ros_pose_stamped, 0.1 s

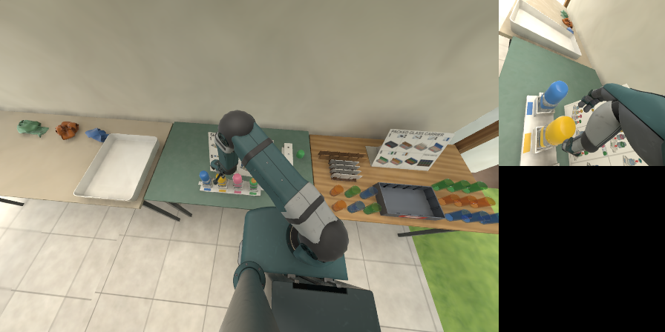R 412 396 217, -1 -1 -100, 69 72 -1, 67, tips 15 5 124, 24 88 125, 7 88 125. Base. Camera 4 179 1103, 46 4 -88, 9 -100 0
pose: {position: {x: 0.4125, y: 0.3955, z: 0.2169}, orientation: {x: -0.371, y: -0.929, z: 0.004, w: 0.003}}
gripper: {position: 0.0673}
thumb: {thumb_x: 0.0153, thumb_y: 0.0054, thumb_z: 0.1243}
index: {index_x: 0.0242, index_y: 0.0878, index_z: 0.1252}
middle: {middle_x: 0.0066, middle_y: 0.0876, middle_z: 0.1248}
base: {forward: 0.0000, left: 0.0000, turn_left: 0.000}

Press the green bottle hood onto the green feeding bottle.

pose: {position: {x: 0.4124, y: 0.3956, z: 0.2176}, orientation: {x: -0.371, y: -0.929, z: 0.004, w: 0.003}}
gripper: {position: 0.0670}
thumb: {thumb_x: 0.0153, thumb_y: 0.0055, thumb_z: 0.1243}
index: {index_x: 0.0244, index_y: 0.0878, index_z: 0.1252}
middle: {middle_x: 0.0066, middle_y: 0.0874, middle_z: 0.1248}
